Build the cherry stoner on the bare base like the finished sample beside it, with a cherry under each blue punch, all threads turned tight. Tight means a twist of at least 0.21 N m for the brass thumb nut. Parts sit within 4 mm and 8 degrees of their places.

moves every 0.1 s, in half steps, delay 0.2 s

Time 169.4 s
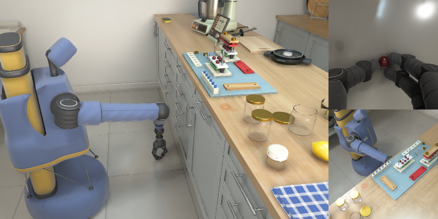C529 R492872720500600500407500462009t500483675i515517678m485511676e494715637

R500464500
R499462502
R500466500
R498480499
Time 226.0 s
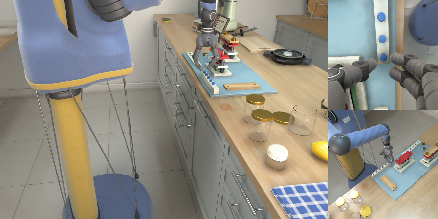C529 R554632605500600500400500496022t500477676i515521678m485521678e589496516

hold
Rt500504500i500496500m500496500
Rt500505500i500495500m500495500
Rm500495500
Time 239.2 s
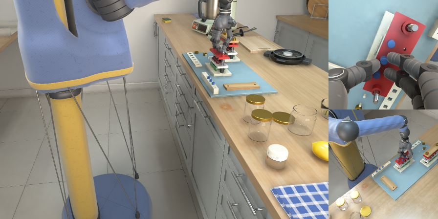C529 R580613633500600500412500453009t500483676i515516678m485513677e583482534

Rt500499500m500503501
Ri500501500m500503501
R496496502t500495501i500504500m500506501
R496486502i500505500m500506501
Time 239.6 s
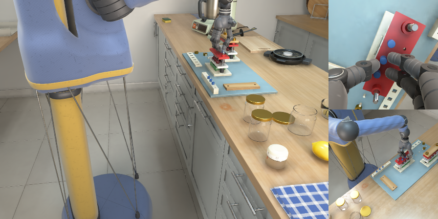C529 R580613633500600500412500453012t500482676i515517678m485515677e583482534

R494476498t500496500
R473472482500506500500t500498500
R449478464500514500500
R426498437500522500500e504502450
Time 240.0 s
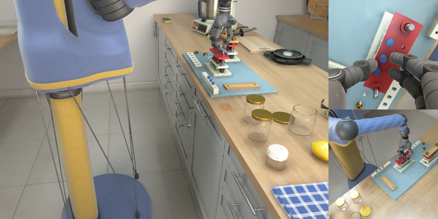C529 R579610633500600500412500453021t500478677i515521678m485521678e582481533

R414518415500528500500e509514439
R424534397500532500500e513526425
R442542388499532502500e514534413
R462552382499530502500e512542401
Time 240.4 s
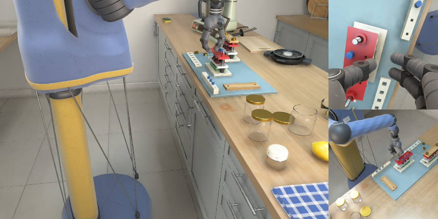C529 R563611617501600501405501470022t500477677i515521678m485521678e583480522

R482556385499528502500e508548400
R493556409499522502500
R496550440499514502500
R497534472
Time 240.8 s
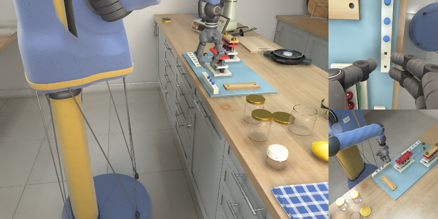C529 R557625590500600501400500493022t500477677i515521678m485521678e586491498

R497516493
R498504503498500499500
hold
hold
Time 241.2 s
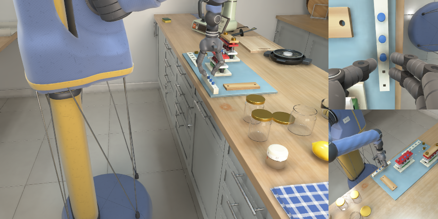C529 R557630586500600501400500496022t500477677i515521678m485521678e587495495

hold
hold
hold
hold
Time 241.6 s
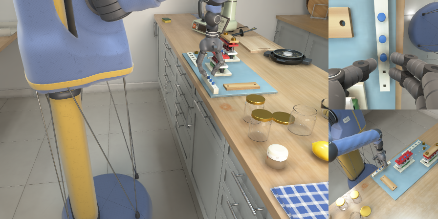C529 R557630586500600500400500496022t500477677i515521678m485521678e586495495

hold
hold
hold
hold
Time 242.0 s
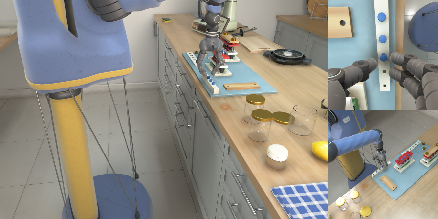C529 R557630586500600500400500496022t500477677i515521678m485521678e586495495

hold
hold
hold
R496512499
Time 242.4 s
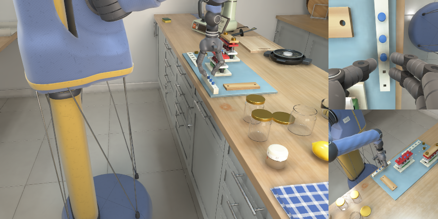C529 R557630586500600500400500496022t500477677i515521678m485521678e586495495

R496524499
R497516501
R497504501
hold
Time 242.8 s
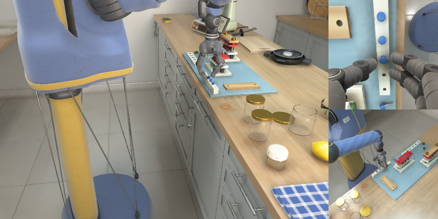C529 R557634586500600500400500496022t500477677i515521678m485521678e587498496

hold
Rt500503500i500497500m500497500
Rt500505500i500495500m500494500
Rt500505500i500495500
